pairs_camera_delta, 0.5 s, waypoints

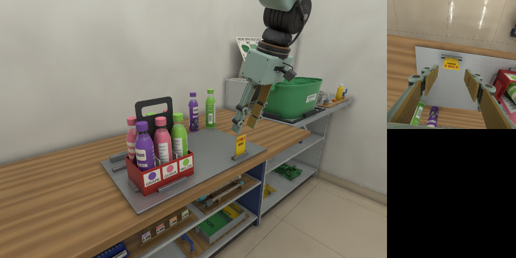R 179 -19 706, -17 82 55, -78 22 -58, 70. Camera 383, -3 -94 -35

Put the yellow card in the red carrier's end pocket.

position x=+2 y=+49 z=+18 rotation rx=+1.3 ry=+0.4 rz=-0.2
